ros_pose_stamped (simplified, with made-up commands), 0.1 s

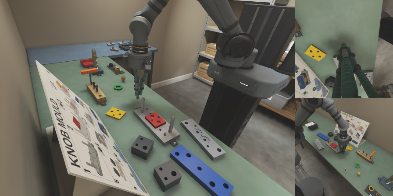R 484 -201 884, 0 0 -100, -87 -49 0, 8. Base. Camera 833 315 1266, -52 -66 -55, -81 58 7
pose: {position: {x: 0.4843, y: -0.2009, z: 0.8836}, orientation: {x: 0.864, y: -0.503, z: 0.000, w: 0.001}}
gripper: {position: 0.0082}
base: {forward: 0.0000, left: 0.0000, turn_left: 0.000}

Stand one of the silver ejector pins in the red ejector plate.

pose: {position: {x: 0.4858, y: -0.1894, z: 0.9278}, orientation: {x: 0.864, y: -0.503, z: -0.001, w: 0.001}}
gripper: {position: 0.0000}
